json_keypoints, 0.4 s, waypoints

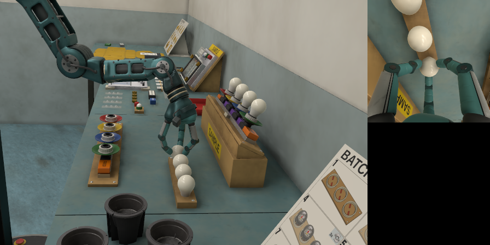R 576 -55 862, 0 0 -100, -82 57 0, 35, tips 0 -25 151, 23 13 151, -22 13 151. Base. Camera 612 -1066 1318, -2 94 -34, 100 5 7
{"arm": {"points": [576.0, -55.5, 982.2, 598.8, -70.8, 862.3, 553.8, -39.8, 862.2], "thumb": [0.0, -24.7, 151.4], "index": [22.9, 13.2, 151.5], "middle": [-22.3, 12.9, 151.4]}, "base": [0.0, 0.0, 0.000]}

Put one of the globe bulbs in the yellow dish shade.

{"arm": {"points": [569.0, -51.7, 1007.8, 585.6, -63.0, 887.8, 553.1, -40.2, 887.8], "thumb": [0.0, -7.6, 144.3], "index": [1.7, 1.1, 140.3], "middle": [-2.2, 0.8, 140.2]}, "base": [0.1, 0.0, 0.000]}
